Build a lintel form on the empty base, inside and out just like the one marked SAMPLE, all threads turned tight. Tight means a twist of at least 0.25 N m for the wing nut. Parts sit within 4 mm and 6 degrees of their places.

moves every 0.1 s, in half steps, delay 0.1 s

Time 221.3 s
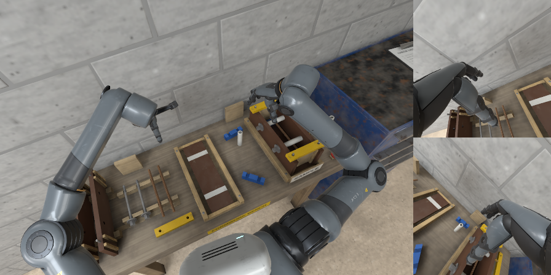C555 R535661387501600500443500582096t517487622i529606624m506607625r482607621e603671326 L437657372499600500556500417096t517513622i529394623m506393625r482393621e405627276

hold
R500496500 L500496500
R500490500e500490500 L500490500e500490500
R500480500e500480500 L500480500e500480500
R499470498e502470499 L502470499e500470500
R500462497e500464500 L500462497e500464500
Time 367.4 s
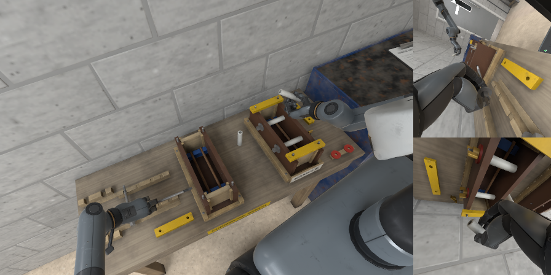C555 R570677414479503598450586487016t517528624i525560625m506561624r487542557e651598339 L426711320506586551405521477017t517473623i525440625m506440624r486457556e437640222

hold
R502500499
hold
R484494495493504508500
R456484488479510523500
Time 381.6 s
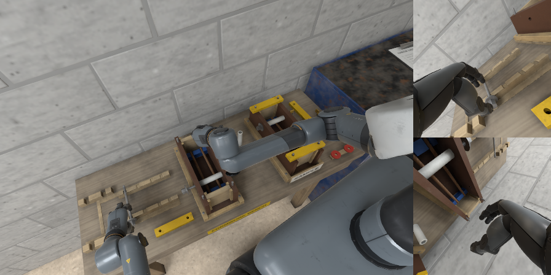C555 R488673378519545587410543498061t517508624i527585625m506586625r487541566e585645359 L405717311490597524533526409055t517489624i527418625m506418624r487460567e468659206

R519498526524470468500 L496502498
R518500524525472469500 L499502498
R521504525526472468500
R522506523527474465500
R524506522527474465500
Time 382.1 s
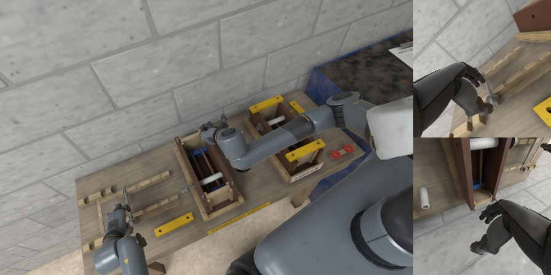C555 R493672386502515599433573490061t517508624i527585625m506586625r487541566e590637365 L405718310490597524534526409055t517489624i527418625m506418624r487460567e467659207

R523508521527476465500
R523510518526478464500
R523512518526478464500
R523514518526480464500e507474512
R525514517526482461500
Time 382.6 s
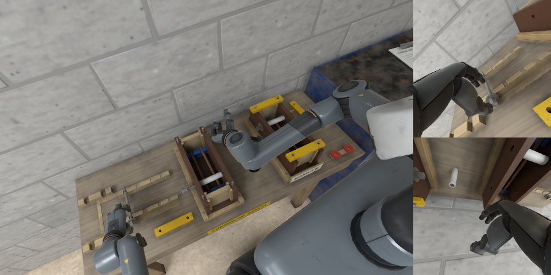C555 R498674391483495598460592498061t517508624i527585625m506586625r487541566e594630368 L405718310490597524534526409055t517489624i527418625m506418624r487460567e467659207

R525516514526482461500
R525520511525482459500
R525520511525484459500
R526520508525486459500
R526522508524488458500
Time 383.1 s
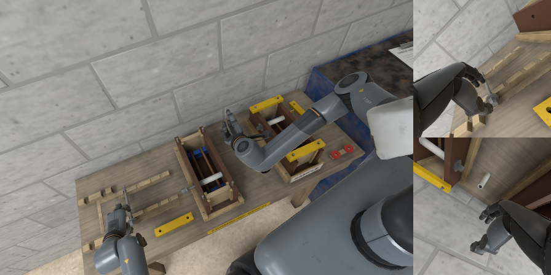C555 R506680394461481590501598521061t517508624i527585625m506586625r487541566e595627370 L405717311490597524534526409055t517489624i527418625m506418624r487460567e467659207

R525522507522488456500
R522522503522490459500
R516514501512494476500
hold
hold
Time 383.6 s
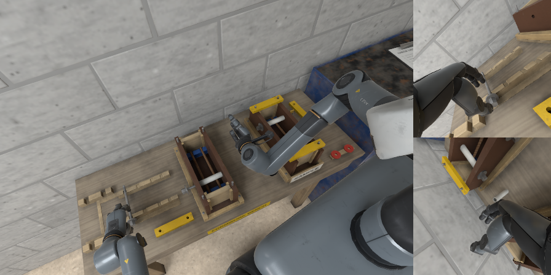C555 R509683394451481585522592533061t517508624i527585625m506586625r487541566e594626370 L405717311490597524534526409055t517489624i527418625m506418624r487460567e467659207

R500500500500502500500
hold
hold
R510512500509496481500e490496503
R523524501518492460500
